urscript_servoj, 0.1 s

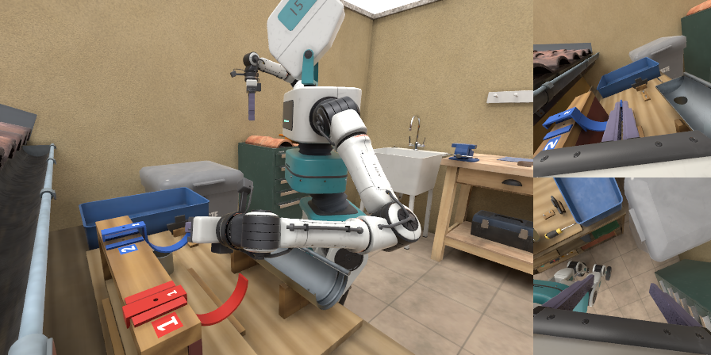R joints 21 126 12 119 -43 100 -150, 261 -355 422, 0 0 -100, 0 -100 0, 128. L joints -19 40 31 102 112 -72 92, 424 343 173, 58 -76 -30, -81 -52 -26, 4. Torso joints 369. Base. Camera 302 930 438, -9 -97 -24, -100 9 1
servoj([0.3721, 2.1941, 0.2016, 2.0771, -0.7470, 1.7516, -2.6126]) # right
rq_move(0) # right
servoj([-0.3374, 0.7016, 0.5416, 1.7829, 1.9618, -1.2576, 1.6040]) # left
rq_move(246) # left
set_torso([0.369])
set_base([0.000, 0.000, 0.0000])

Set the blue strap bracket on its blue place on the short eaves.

servoj([0.3730, 2.1937, 0.2010, 2.0774, -0.7471, 1.7518, -2.6125]) # right
servoj([-0.3404, 0.6991, 0.5414, 1.7819, 1.9608, -1.2464, 1.6232]) # left
rq_move(254) # left
set_base([0.000, 0.000, -0.0001])
